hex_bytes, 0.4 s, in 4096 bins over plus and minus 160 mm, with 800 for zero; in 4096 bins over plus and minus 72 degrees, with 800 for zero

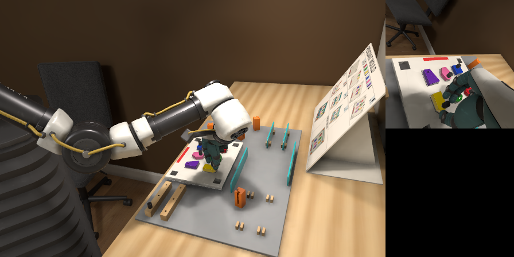R 7 500 681, -2 100 6, -29 -6 95, 19, tips 15 30 124, 24 64 126, 7 64 125, -10 40 66, -21 39 60. Base. Camera 559, -5 49 87, 99 10 0

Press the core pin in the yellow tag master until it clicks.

806819748809800800CDB800800800800800800800800800800800800800800800800800800
